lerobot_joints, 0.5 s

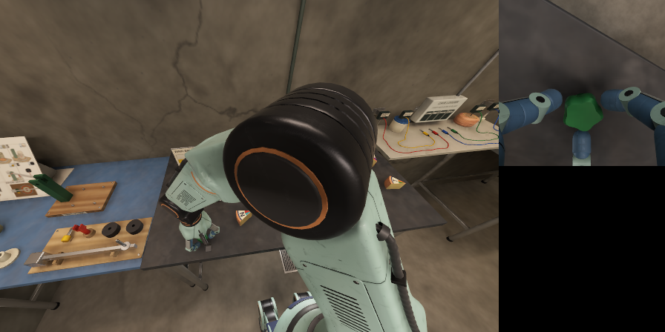R joints -47 25 113 -9 37 -34, 290 332 25, 0 0 -100, 3 100 0, 41, tips 0 -29 146, 24 14 146, -25 14 146. Torso joints 279. Base. Camera 51 198 628, 67 -10 -73, -15 -99 0
{"j1.pos": -47.3, "j2.pos": 24.6, "j3.pos": 113.4, "j4.pos": -9.2, "j5.pos": 37.0, "j6.pos": -33.7, "grip.pos": 29, "thumb_x.pos": 0.0, "thumb_y.pos": -28.6, "thumb_z.pos": 146.1, "index_x.pos": 24.0, "index_y.pos": 14.1, "index_z.pos": 145.7, "middle_x.pos": -25.2, "middle_y.pos": 14.3, "middle_z.pos": 146.0, "t1.pos": 278.6, "forward.pos": 0.0, "left.pos": 0.0, "turn_left.pos": 0.0}

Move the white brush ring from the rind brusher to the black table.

{"j1.pos": -47.5, "j2.pos": 22.7, "j3.pos": 113.0, "j4.pos": -8.8, "j5.pos": 39.2, "j6.pos": -34.2, "grip.pos": 38, "thumb_x.pos": 0.0, "thumb_y.pos": -35.0, "thumb_z.pos": 147.2, "index_x.pos": 30.0, "index_y.pos": 17.1, "index_z.pos": 146.7, "middle_x.pos": -30.2, "middle_y.pos": 17.3, "middle_z.pos": 147.0, "t1.pos": 278.7, "forward.pos": -0.1, "left.pos": -0.1, "turn_left.pos": 0.0}
